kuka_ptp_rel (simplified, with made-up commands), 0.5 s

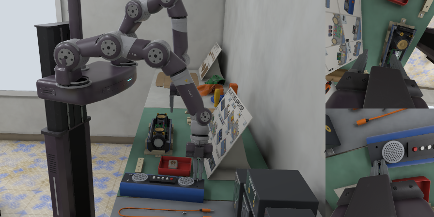R joints -15 76 10 65 -30 32 114, 539 -126 57, 7 -26 -96, -96 -29 1, 8. L joints -1 29 27 120 0 5 -69, 349 186 188, 0 0 -100, -94 -35 0, 66. Torso joints 854. Base. Camera 844 -1172 697, -37 87 -33, 92 40 1

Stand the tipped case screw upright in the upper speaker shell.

R: PTP_REL {A1 0.12, A2 -2.10, A3 0.31, A4 1.65, A5 0.11, A6 0.13, A7 -0.28}
R: GRIP(14.0)
L: PTP_REL {A1 0.00, A2 -0.02, A3 0.03, A4 0.04, A5 0.00, A6 -0.06, A7 0.00}
